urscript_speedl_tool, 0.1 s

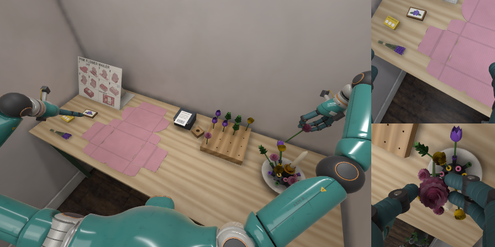R 486 544 437, -21 97 10, 98 21 1, 31, tips 0 -25 145, 12 21 146, -12 25 146. L -539 512 502, -17 77 62, 97 23 -1, 126, tips 0 75 145, 12 -74 147, -12 -74 147. Base. Camera 898, -1 76 64, 100 2 0

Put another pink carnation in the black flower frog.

speedl(in_tool([-0.182, 0.184, 0.050, 0.17, 0.17, -0.51]), a=5) # right
rq_move(222) # right
set_thumb([0.000, 0.000, 0.000]) # right
set_index([0.000, 0.000, 0.000]) # right
set_middle([0.000, 0.000, 0.000]) # right
speedl(in_tool([0.000, 0.000, 0.000, 0.00, 0.00, 0.00]), a=5) # left
rq_move(0) # left
set_thumb([0.000, 0.000, 0.000]) # left
set_index([0.000, 0.000, 0.000]) # left
set_middle([0.000, 0.000, 0.000]) # left
set_base([0.000, 0.000, 0.00])
